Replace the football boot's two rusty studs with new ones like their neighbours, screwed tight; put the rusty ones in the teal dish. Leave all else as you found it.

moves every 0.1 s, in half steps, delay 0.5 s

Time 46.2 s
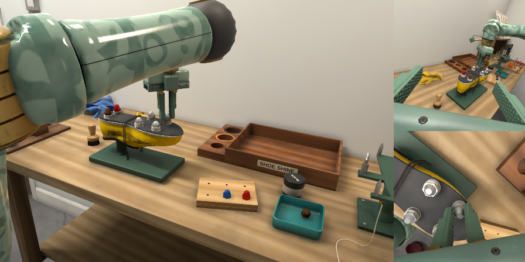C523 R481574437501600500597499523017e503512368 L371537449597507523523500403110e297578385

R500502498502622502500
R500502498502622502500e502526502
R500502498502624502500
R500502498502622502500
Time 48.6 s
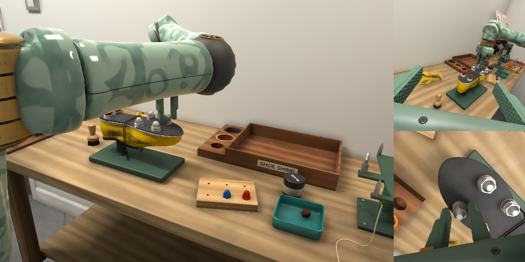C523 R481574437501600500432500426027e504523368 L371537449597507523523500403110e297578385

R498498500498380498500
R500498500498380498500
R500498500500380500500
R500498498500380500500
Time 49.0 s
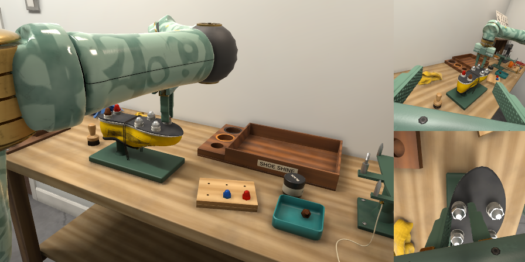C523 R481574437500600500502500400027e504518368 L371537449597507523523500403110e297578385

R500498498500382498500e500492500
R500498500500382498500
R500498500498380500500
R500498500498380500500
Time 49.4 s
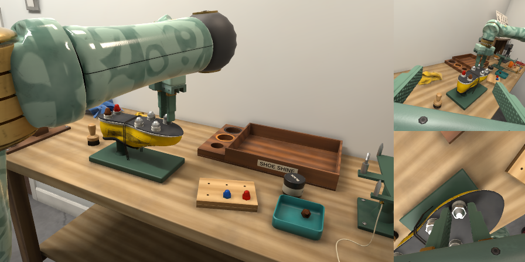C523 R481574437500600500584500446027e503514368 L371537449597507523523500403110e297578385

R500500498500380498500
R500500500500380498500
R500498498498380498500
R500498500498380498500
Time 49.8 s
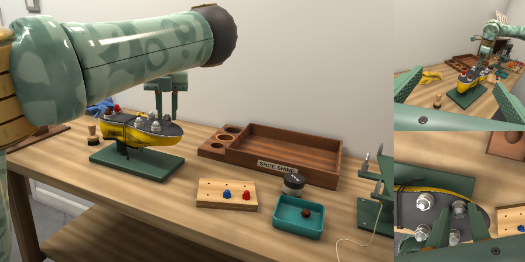C523 R481574437500600500598500519027e503512368 L371537449597507523523500403110e297578385

R500498500500380500500
R500498500500380500500
R500500498498382498500
R498500498498382498500
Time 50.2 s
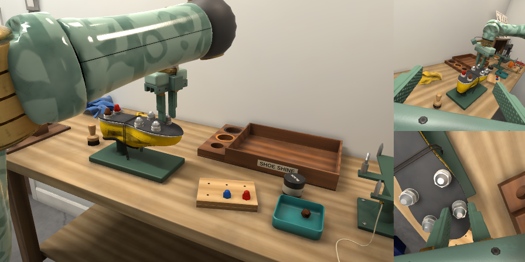C523 R481574437501600500538500592027e502509368 L371537449597507523523500403110e297578385

R500498500500388498473
R500498500500428500500
hold
R500498498500496500500
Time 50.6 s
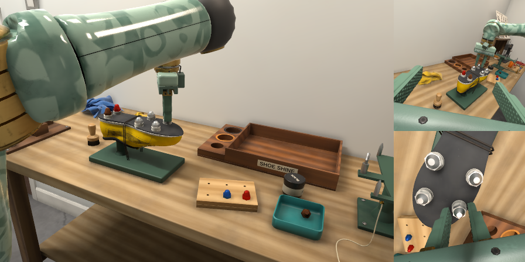C523 R481574437501600500454501589027e502507368 L371537449597507523523500403110e297578385

R500498498500508500500
R500498498500548500500
R500498498500592500500
R500498498500614502500
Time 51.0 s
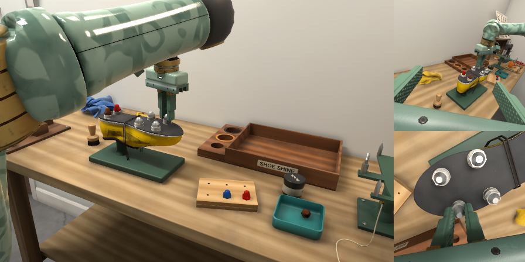C523 R481574437500600500421500562017e501506368 L371537449597507523523500403110e297578385

R500498498502620502500
R500498498502620502500e506516500
R500498498502620502500
R500498498502620502500
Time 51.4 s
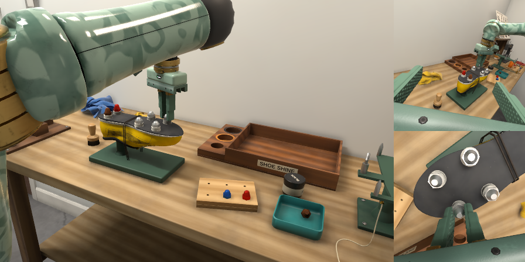C523 R481574437501600500446501584017e501506368 L371537449597507523523500403110e297578385

R500500498502620502500
R500500498502620502500
R500500498502620502500
R500500498502618502500
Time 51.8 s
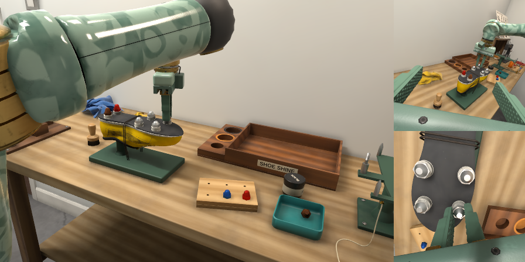C523 R481574437501600499530500595017e502509368 L371537449597507523523500403110e297578385

R500500498502618500500
R500500498502620500500
R500500498502620502500
R500500498502620502500
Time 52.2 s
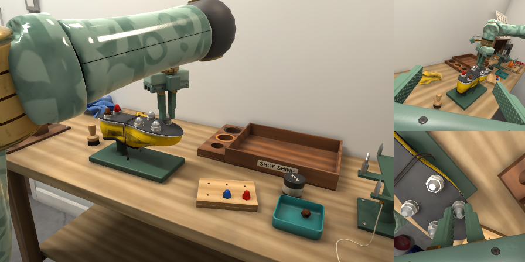C523 R481574437500600499592500538017e503511368 L371537449597507523523500403110e297578385

R500500498502620502500e504522500
R500500498502620502500
R500500498502620502500
R500500498502620502500
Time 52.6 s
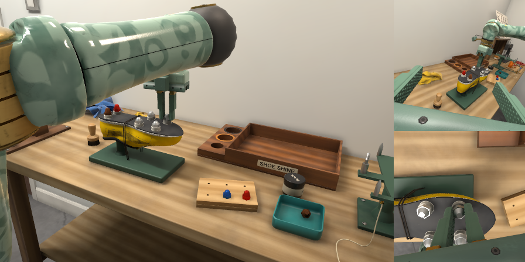C523 R481574437500600500589500454017e503513368 L371537449597507523523500403110e297578385

R500500498502620502500
R500500498502618502500
R500500498502618502500
R500500498502620502500
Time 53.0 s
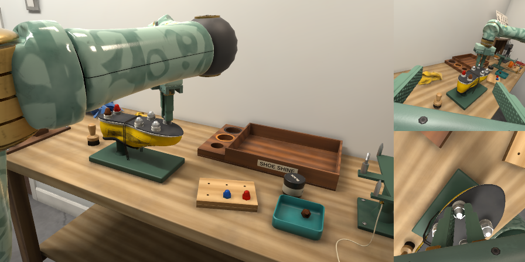C523 R481574437501600500522500402017e504517368 L371537449597507523523500403110e297578385

R500500498502612502500
R500500498502572502500
hold
R500500498500504500500
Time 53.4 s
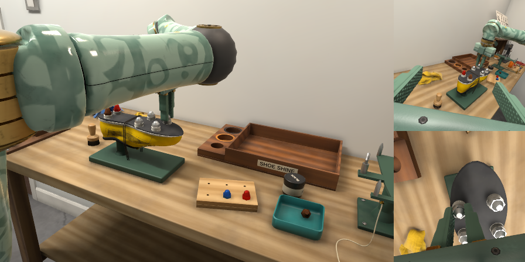C523 R481574437501600499439500420017e504521368 L371537449597507523523500403110e297578385

hold
R500500498500500500510
hold
hold
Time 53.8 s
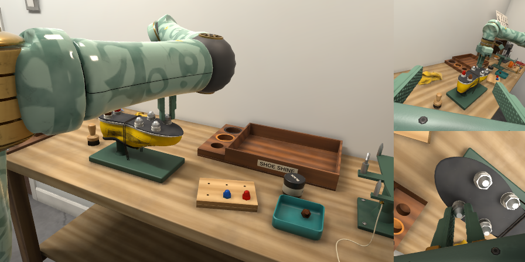C523 R481574437500600500407500463017e504524368 L371537449597507523523500403110e297578385

hold
R500498500500490500500
R500498500500450500500
R500498500500408498500
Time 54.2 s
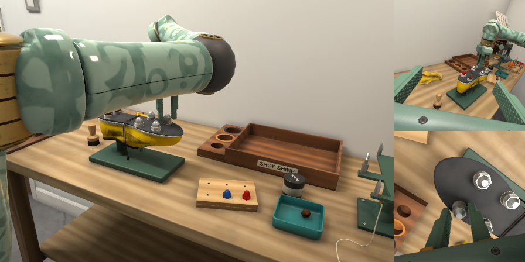C523 R481574437500600500407500463027e504524368 L372537449597507523523500403110e297578385

R500498498500386498500
R498498498498380498500e500486500
R500498500498380500500
R500500500498382500500
R500498500500382498500
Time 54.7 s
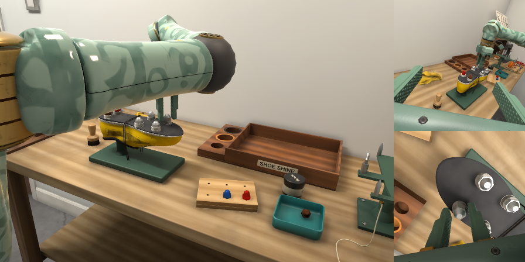C523 R481574437500600500418500442027e504522368 L371537449597507523523500403110e297578385

R498498498500380498500
R500498498500380500500
R500500500498380500500
R500500500500380498500
